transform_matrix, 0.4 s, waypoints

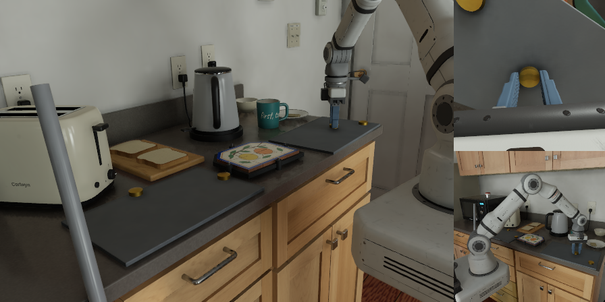R 563 -306 29, 0 0 -100, -69 72 0, 30. Base. Camera -167 722 351, 75 -59 -32, -63 -78 -4
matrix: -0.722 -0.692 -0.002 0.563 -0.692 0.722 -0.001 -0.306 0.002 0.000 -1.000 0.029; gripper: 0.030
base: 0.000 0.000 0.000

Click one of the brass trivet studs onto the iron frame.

matrix: -0.728 -0.685 -0.001 0.557 -0.685 0.728 -0.001 -0.263 0.002 0.000 -1.000 0.082; gripper: 0.020
